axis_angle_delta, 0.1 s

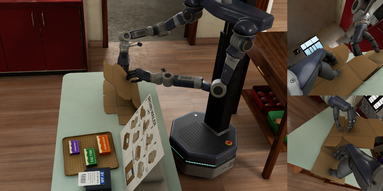R 480 -344 757, 1 0 -100, 55 83 0, 46, tips 15 16 125, 21 77 125, 4 77 125, -12 76 122, -28 78 109. L 534 -197 811, 51 -56 -66, -44 48 -75, 23, tips 15 -30 124, 21 -67 126, 4 -67 126, -12 -68 122, -27 -70 109. Base. Camera 1522 1309 2054, -47 -65 -60, -83 56 4

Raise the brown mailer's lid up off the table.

right position: 0.0 0.0 -1.3; rotation: 0.91 -0.32 0.27 1.0; gripper: 2.8; thumb: 0.0 0.5 0.0; index: 0.0 -0.5 0.0; middle: 0.0 -0.3 0.0; ring: 0.0 -0.5 0.0; little: 0.0 -0.5 0.0
left position: -1.4 0.8 1.6; rotation: -0.63 -0.53 -0.57 2.7; gripper: 3.3; thumb: 0.0 0.9 0.2; index: 0.0 0.0 0.0; middle: 0.0 0.0 0.0; ring: 0.0 0.0 0.0; little: 0.0 0.0 0.0
base: 0.0 0.0 0.0
